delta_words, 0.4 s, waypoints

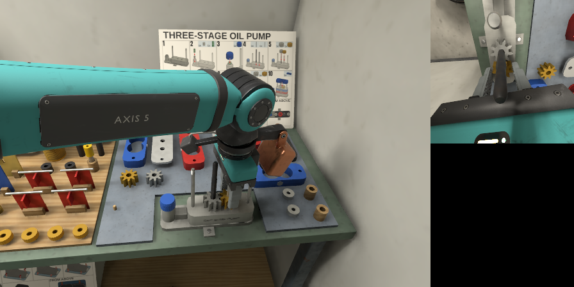R 53 444 388, 0 100 0, -29 0 96, 40. Camera 512, 3 63 78, 100 -5 0

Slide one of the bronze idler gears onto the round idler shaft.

R right 0 open 11
